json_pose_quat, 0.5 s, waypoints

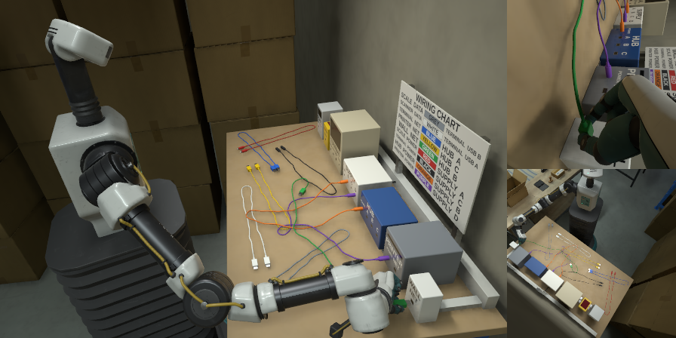R 580 -491 885, 68 -18 -71, 28 96 3, 4, tips 15 33 124, 16 59 125, 7 45 63, -10 43 56, -22 42 51. Base. Camera 125 -904 1658, 25 81 -53, 93 -36 -10
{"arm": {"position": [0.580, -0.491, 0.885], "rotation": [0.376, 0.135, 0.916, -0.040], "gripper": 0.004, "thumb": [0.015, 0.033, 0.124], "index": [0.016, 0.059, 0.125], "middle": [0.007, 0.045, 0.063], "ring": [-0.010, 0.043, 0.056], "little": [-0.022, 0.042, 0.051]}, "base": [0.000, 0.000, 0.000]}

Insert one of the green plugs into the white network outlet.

{"arm": {"position": [0.588, -0.494, 0.885], "rotation": [0.383, 0.130, 0.914, -0.040], "gripper": 0.000, "thumb": [0.016, 0.045, 0.120], "index": [0.018, 0.046, 0.120], "ring": [-0.011, 0.043, 0.056]}}
